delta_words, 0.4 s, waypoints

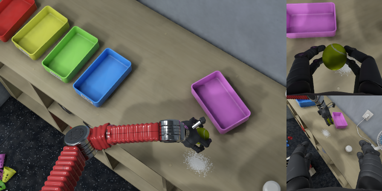R 166 1440 259, -2 65 76, 94 -25 24, 126, tips 18 -74 147, 18 74 147, -18 74 147, -18 -74 147. L 95 1654 608, 48 85 23, 43 0 -90, 46, tips 18 32 146, 18 -30 146, -18 -31 146, -18 32 146. Camera 1755, -7 90 43, 100 7 0

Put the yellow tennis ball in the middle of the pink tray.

R right 0 L right 74 up 22 away 138 tipaway 6 ccw 3 tipright 7 close 15t500498499i500504499m500504499r500495499
